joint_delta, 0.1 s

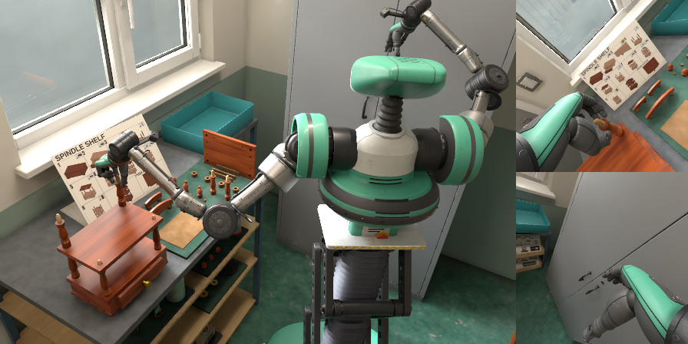R joints 113 37 -74 79 -103 94 -140, 556 -169 571, 0 0 -100, 100 0 0, 96, tips 15 -12 123, 21 106 124, 4 106 125, -13 107 122, -28 104 102. L joints -32 42 91 91 55 -89 -16, 107 759 305, 2 1 -100, -73 -68 -2, 26, tips 16 -29 122, 23 -71 125, 3 -70 123, -10 -40 66, -22 -39 60. Torso joints 365. Base. Camera -998 390 1112, 82 -4 -57, -3 -100 3

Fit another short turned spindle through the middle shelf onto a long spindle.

L496517514500503481507508t499507502i500499501m502499501r500500500l500500500 B500500500
